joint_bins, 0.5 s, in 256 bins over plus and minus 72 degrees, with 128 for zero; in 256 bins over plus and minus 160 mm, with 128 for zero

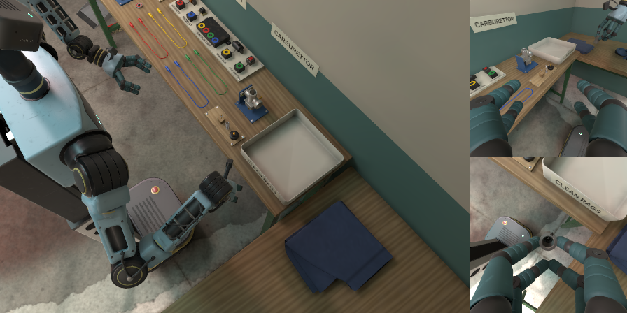R joints -28 31 26 134 50 -97 62, 330 -337 1034, 24 18 -96, 59 -81 0, 18, tips 19 -17 131, 19 17 131, -19 6 127, -19 -7 127. L joints -36 113 -27 141 -95 -33 -119, 319 166 1087, 54 -74 -41, -81 -59 0, 79, tips 19 48 131, 19 -48 131, -19 -48 131, -19 48 131. Torso joints 878. Base. Camera 156 -631 2074, 24 33 -91, 81 -59 0

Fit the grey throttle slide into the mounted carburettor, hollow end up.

129 128 128 126 129 128 127 8 128 128 128 128 128 128 128 128 128 128 128 128 128 126 131 128 131 131 126 182 128 128 128 128 128 128 128 128 128 128 128 128 128 152 101 128
